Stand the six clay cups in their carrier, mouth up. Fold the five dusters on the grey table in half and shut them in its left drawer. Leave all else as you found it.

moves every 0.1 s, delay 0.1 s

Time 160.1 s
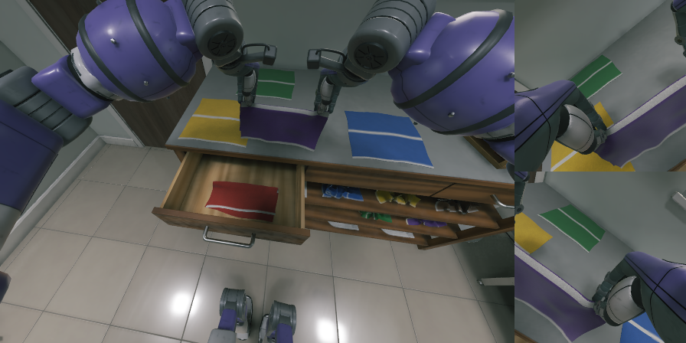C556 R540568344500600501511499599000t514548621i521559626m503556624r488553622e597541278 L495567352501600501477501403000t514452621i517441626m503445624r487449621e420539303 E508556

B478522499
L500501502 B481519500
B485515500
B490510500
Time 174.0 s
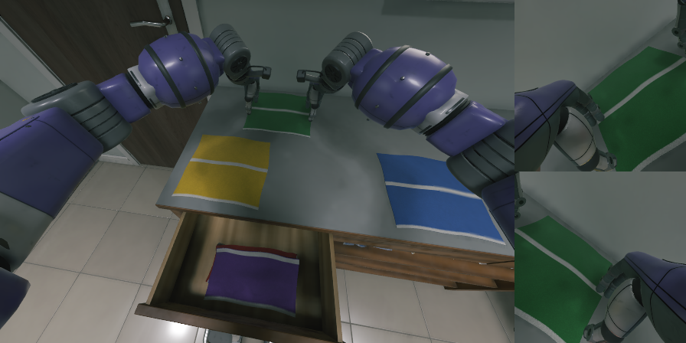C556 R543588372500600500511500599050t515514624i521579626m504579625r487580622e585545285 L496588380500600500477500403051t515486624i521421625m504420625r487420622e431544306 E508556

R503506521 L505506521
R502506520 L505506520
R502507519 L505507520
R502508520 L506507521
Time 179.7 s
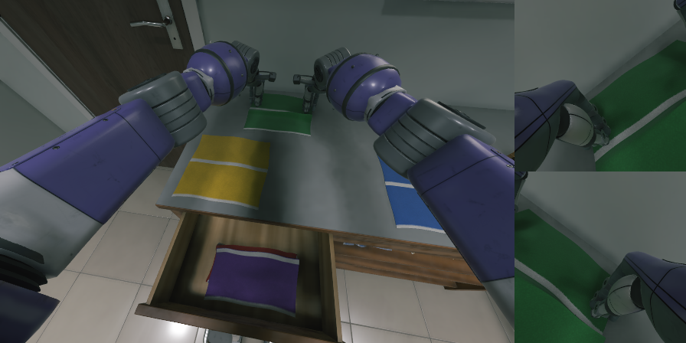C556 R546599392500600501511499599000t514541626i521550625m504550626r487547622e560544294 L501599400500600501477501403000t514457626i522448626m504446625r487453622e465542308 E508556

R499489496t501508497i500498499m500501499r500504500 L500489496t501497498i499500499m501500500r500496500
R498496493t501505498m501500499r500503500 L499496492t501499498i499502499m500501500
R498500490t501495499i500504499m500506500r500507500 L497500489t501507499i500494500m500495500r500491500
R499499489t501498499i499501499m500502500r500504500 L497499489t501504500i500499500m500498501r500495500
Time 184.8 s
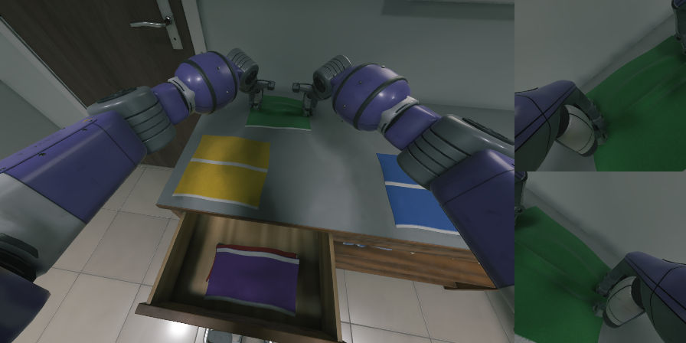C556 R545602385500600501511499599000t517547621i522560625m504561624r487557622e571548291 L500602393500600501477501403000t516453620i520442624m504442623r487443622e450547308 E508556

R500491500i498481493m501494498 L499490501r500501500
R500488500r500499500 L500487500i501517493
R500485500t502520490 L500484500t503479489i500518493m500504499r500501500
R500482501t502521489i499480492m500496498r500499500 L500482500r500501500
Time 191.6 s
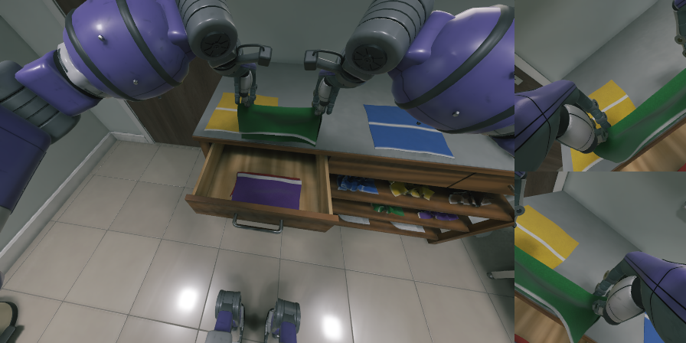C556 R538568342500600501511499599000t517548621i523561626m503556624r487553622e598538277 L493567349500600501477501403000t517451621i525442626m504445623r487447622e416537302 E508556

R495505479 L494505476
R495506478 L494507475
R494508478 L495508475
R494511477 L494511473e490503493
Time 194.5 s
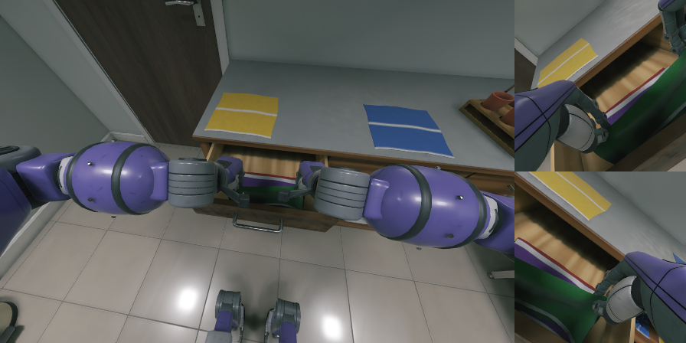C556 R531607308500600501511499599000t517548621i523561626m503556624r487553622e602559264 L485606310500600501477501403000t517451621i525442626m504445623r487447622e402556285 E508556

R501515502 L500515502
R501514503e499502499 L500514504
R501513504 L501513506
R501512508 L502512510
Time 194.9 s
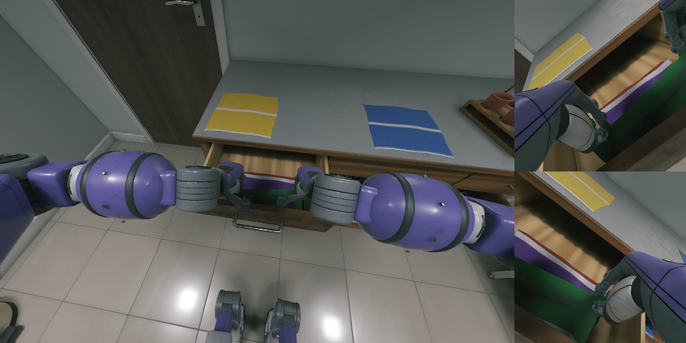C556 R531613309500600501511499599000t517548621i523561626m503556624r487553622e601561263 L485613311500600501477501403000t517451621i525442626m504445623r487447622e403559284 E508556

R502513511 L502513514e504500504
R502514514 L502514517
R502514514 L502514518
R503515515 L503514519
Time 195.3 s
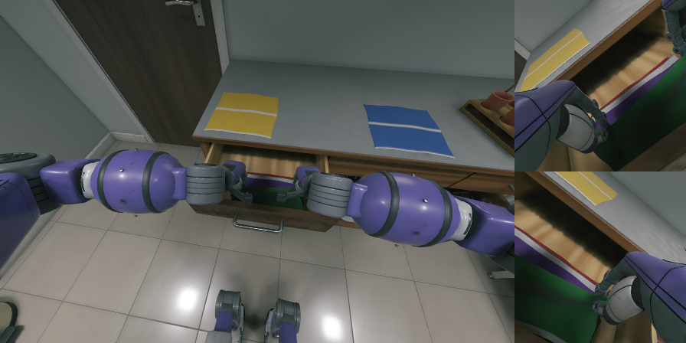C556 R532618313500600501511499599000t517548621i523561626m503556624r487553622e601563263 L486618317500600501477501403000t517451621i525442626m504445623r487447622e404560285 E508556

R503514515 L503513518
R502513515 L503513517
R501511513 L503512517
R502510512 L502511515
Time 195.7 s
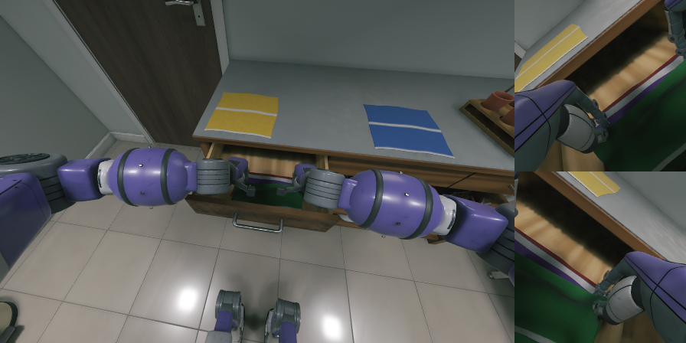C556 R532624320500600501511500599000t517548621i523561626m503556624r487553622e599564264 L487624325500600501477501403000t517451621i525442626m504445623r487447622e407561286 E508556

R502509510e497499503 L501509513
R501508508 L502507510
R501505506 L501505507
L500503504
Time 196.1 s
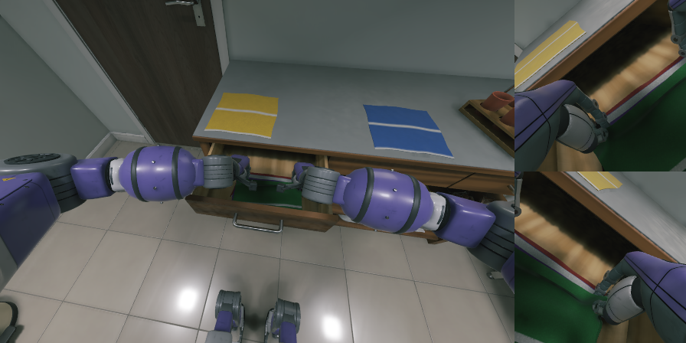C556 R533628324500600501511499599000t517548621i523561626m503556624r487553622e597565265 L488628330500600501477501403000t517451621i525442626m504445623r487447622e409563287 E508556

hold
R500500500
hold
Rt502522488m501495498
Rt501511494i498486494m501500499r500505500 Lt500490494i496512495m500499499r500495500
Rt499490501i498500498m501509501r500512500 Lt498511501i497498498m500490501r500486500
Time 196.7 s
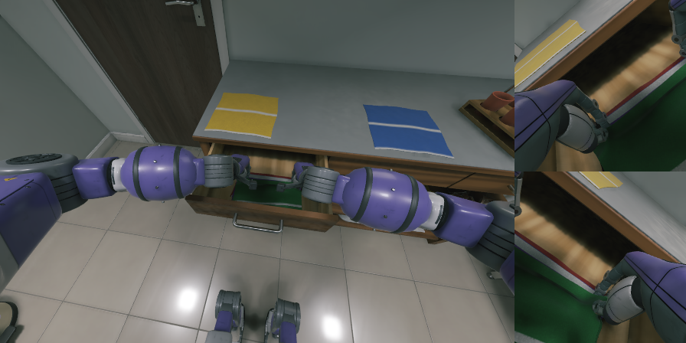C556 R533629324500600501511499599000t517548621i523561626m503556624r487554622e597565265 L488628331500600501477501403000t517451621i525442626m504445623r487447622e410563287 E508556

Rt498475503i498510499m500514501r500514500 Lt498526504i499487500m500486502r500482500
Rt499472504i499513500m500515502 Lt499529504i498485500m500485502r500487500
Rt499481502m500510501r500509500 Lt500519502m500491501r500492500
Rt500493500i500504500m500504500 Lt500507500i498496500m500496500
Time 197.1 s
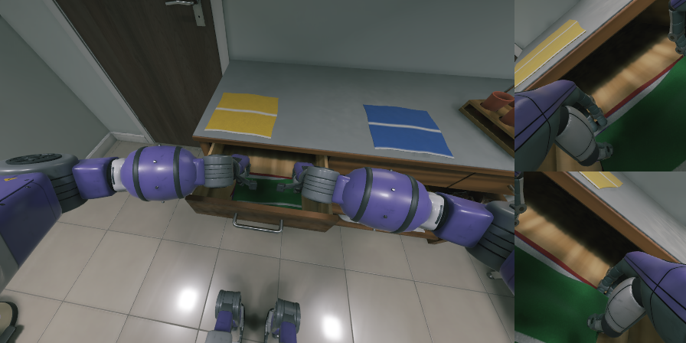C556 R533629324500600501511499599032t515524625i521571625m504571625r487568622e597565265 L488628331500600501477501403032t515476624i522429625m504429625r487429622e410563287 E508556

Rt500499500 Lt500501500
Ri500499500m500499500
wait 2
R500495499 L500495498
R500489498 L500489497
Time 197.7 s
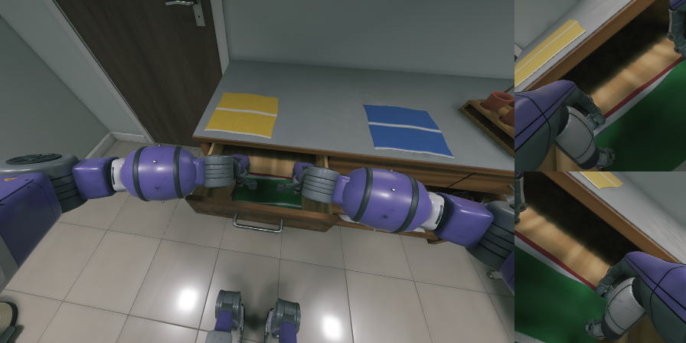C556 R533629324500600501511499599037t515521625i521572625m504572625r487573622e597565265 L488628331500600501477501403037t515479624i521427625m504427625r487427622e410563287 E508556

R500484498 L500485497
R499483498i500501500m500501500r500501500 L500484499e497491504
R499481498 L500481500e497489505
R500479499t500499500r500501500 L500478500t500501500i500499500m500499500r500499500
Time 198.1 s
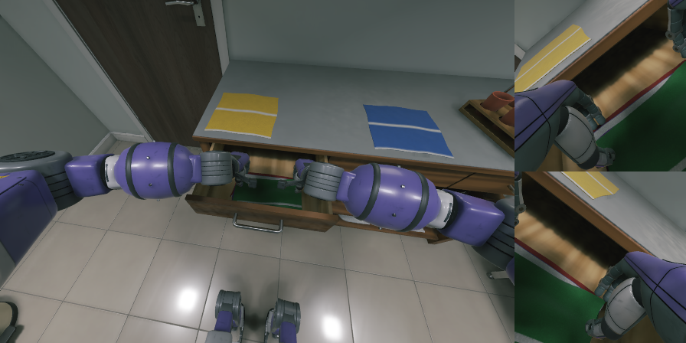C556 R533623323500600501511499599037t515521625i521572625m504573625r487573622e598563265 L488623330500600501477501403037t515479624i521427625m504427625r487427622e409561288 E508556

R500476499 L500475500
R500474499i500501500m500501500r500501500e504487505 L500473500m500499500r500499500
R499470499 L500470500
R500469500 L500470500
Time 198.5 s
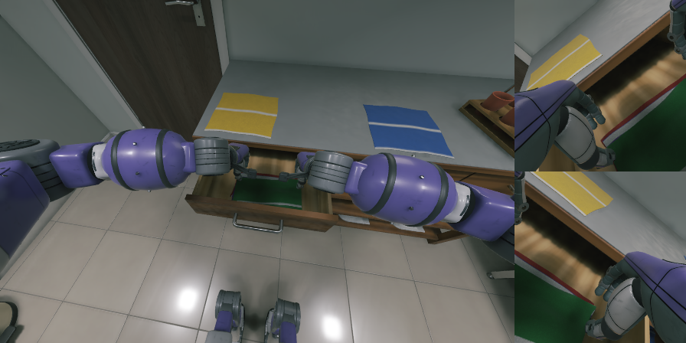C556 R533613323500600501511499599039t515520625i521573625m504573625r487574622e600559266 L488613330500600501477501403039t515480624i521426625m504426625r487426622e407556290 E508556

R500481500 L500481500
L500493500
hold
hold
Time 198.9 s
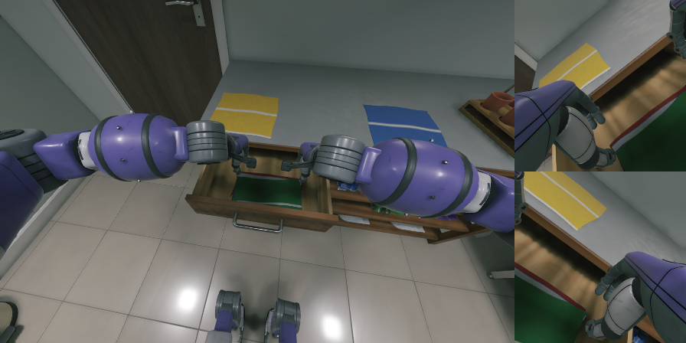C556 R533605323500600501511499599039t515520625i521574625m504574625r487575622e601556268 L487605330500600501477501403039t515480624i521426625m504426625r487426622e407553291 E508556

R500500500
R500498501t500497500i500502500m500502500r500502500 L500498501t500503500i500497500m500497500r500497500
R500485508t500493500i500506500m500506500r500506500 L499486508t500507500i500493500m500494500r500493500
R500473516t500498500i500502500m500502500r500502500 L498473517t500503500i500498500m500498500r500498500e500482508
R501471522t500495500i500505500m500505500r500505500 L497470523t500506500i500495500m500495500r500494500
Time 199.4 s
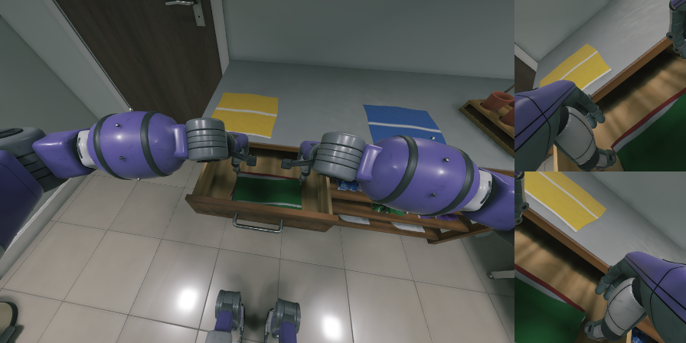C556 R533602324500600501511499599045t515517625i521576625m504577625r487577622e600555269 L487602331500600501477501403045t515483624i521423625m504423625r487422622e407552291 E508556

R501474525t500492500i500508500m500508500r500508500e495484513 L496474525t500508500i500492500m500492500r500492500
R501479527e493485513 L496480527
R500483529e491489513 L496483530
R501488532e489492513 L496487533
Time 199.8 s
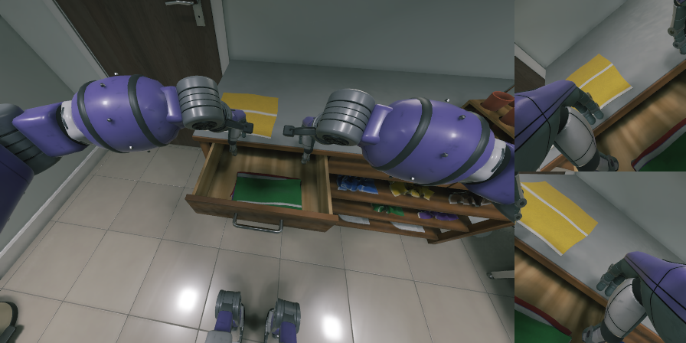C556 R533591334500600501511499599061t515509625i521585625m504585625r487585622e598548274 L486591341500600501477501403061t515491624i521415625m504415625r487414622e407545294 E508556

R501489535e488492513 L495489536
R501491537 L495491539
R501494536 L495494537
R501498523 L497498523
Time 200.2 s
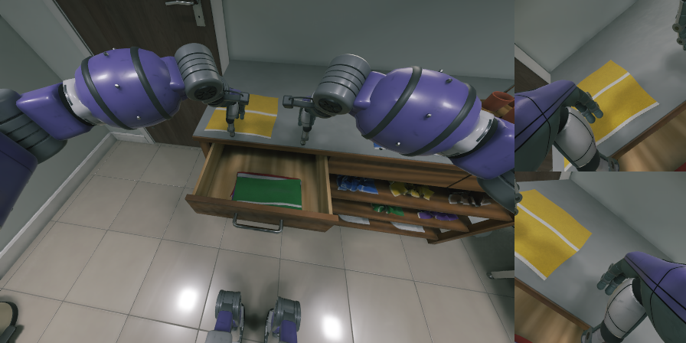C556 R534587349500600500511500599063t515508625i521586625m504586625r487586622e593545280 L484587356500600500477500403064t515492624i521414625m504414625r487413622e410542297 E508556

R500499509 L498499509
hold
hold
hold
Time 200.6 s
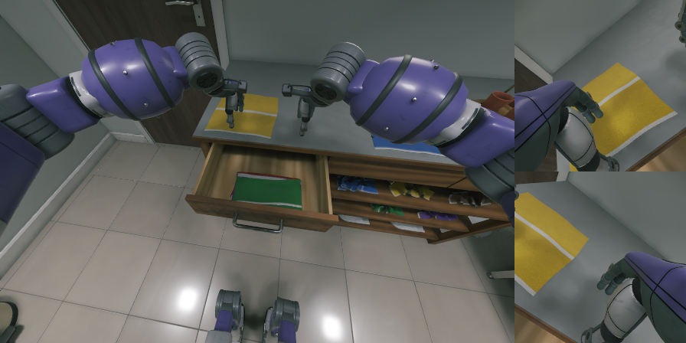C556 R534586355500600501511499599063t515508625i521586625m504586625r487586622e590545282 L483586362500600501477501403064t515493624i521414625m504414625r487413622e412542299 E508556

B503505500
B509513500
L499501501 B514521500
B517527500
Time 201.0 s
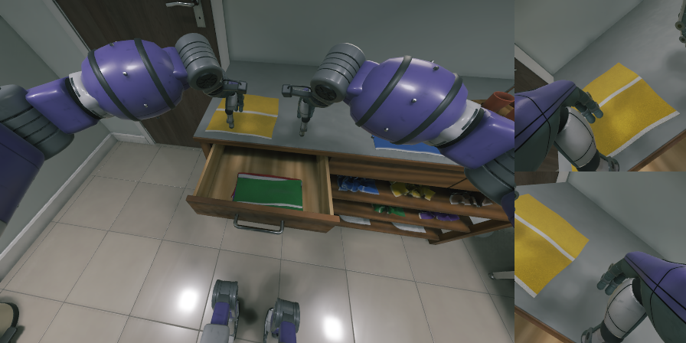C556 R533586355500600501511499599063t515508625i521586625m504586625r487586622e589545283 L483585362500600501477501403064t515493624i521414625m504414625r487413622e411542299 E508556

B519530500
B519529499
B516524499
B511517500
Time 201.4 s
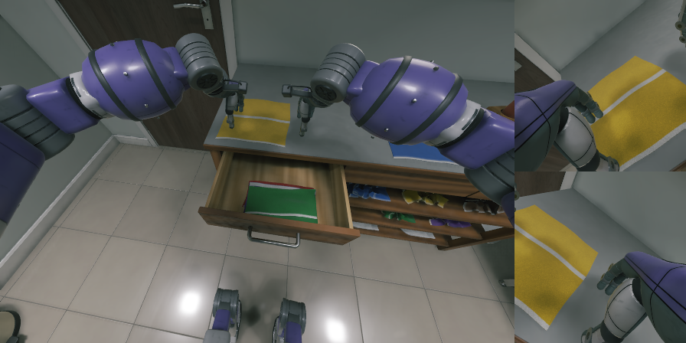C556 R534586354500600501511499599063t515508625i521586625m504586625r487586622e590545282 L483586362500600501477501403064t515493624i521414625m504414625r487413622e412542299 E508556

B506509500
hold
hold
hold
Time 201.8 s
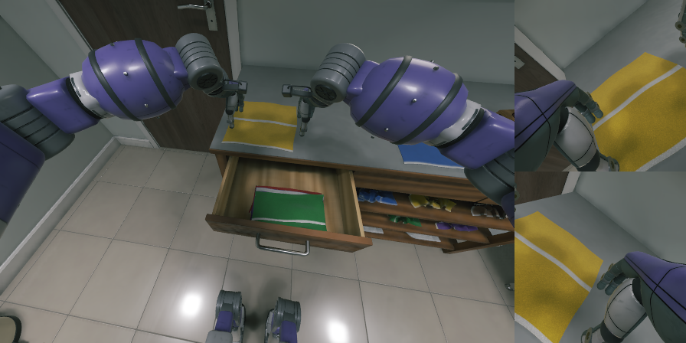C556 R534586354500600501511499599063t515508625i521586625m504586625r487586622e590545282 L483586362500600501477501403064t515493624i521414625m504414625r487413622e412542298 E508556

hold
hold
R496503516 L500503517
R492506532 L501506532
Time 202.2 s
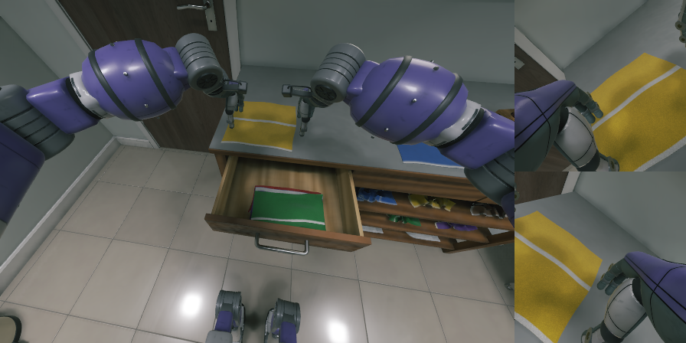C556 R534586354500600501511499599063t515508625i521586625m504586625r487586622e590545282 L483586362500600501477501403064t515493624i521414625m504414625r487413622e412542299 E508556

R490508535 L500508535
R492508529 L500508530
R495508520 L500507521
R496508515 L501508515
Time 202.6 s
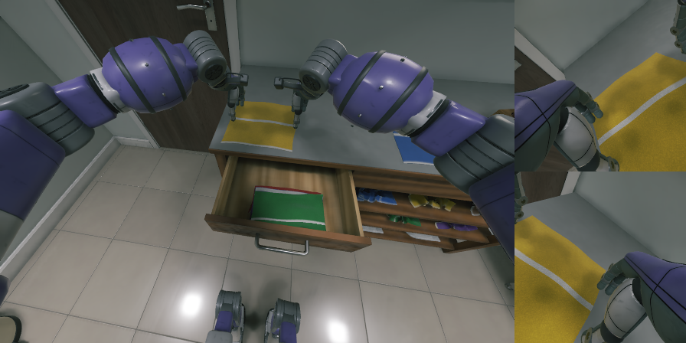C556 R530589367500600500511500599063t515508625i521586625m504586625r487586622e581545287 L483589375500600500477500403064t515493624i521414625m504414625r487413622e419543302 E508556

R497509512 L500508512
R497508510 L500508511
R498508508 L500508509
R498508508 L500508507
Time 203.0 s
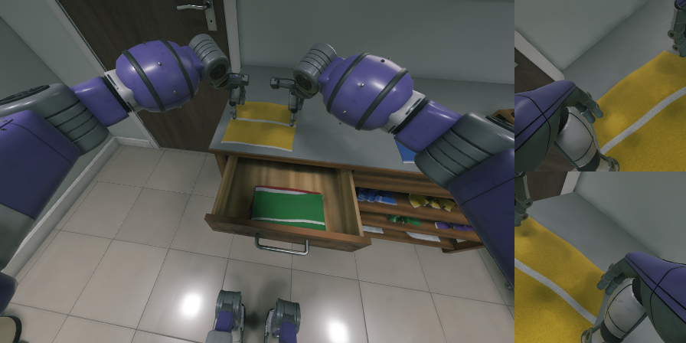C556 R529592372500600500511500599063t515508625i521586625m504586625r487586622e575546290 L483592381500600500477501403064t515493624i521414625m504414625r487413622e423544303 E508556

R498508507 L500508506
R498508505 L500508505
R500508503 L500508503
R500508502 L500508502
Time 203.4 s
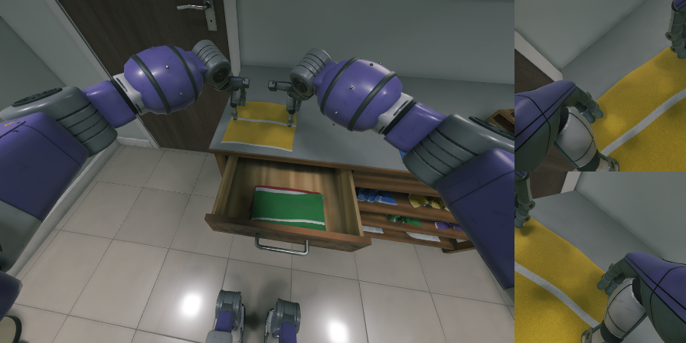C556 R528596375500600501511499599063t515508625i521586625m504586625r487586622e572547290 L483596383500600501477501403064t515493624i521414625m504414625r487413622e426545304 E508556

R500508501 L500508501
R499508500 L500508501e501500500
R500507500 L500508500
R500507500 L500507500
